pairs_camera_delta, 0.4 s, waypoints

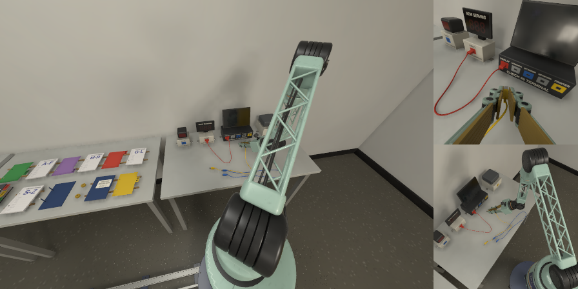R 212 -1 1207, -48 1 88, 80 -40 45, 14. Base. Camera 911, 0 -73 -69

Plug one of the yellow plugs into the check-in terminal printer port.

position x=+112 y=-46 z=+77 rotation rx=+0.3 ry=+19.6 rz=+17.3 grip=-6 | base forward=+0 left=+0 turn_left=+0.0
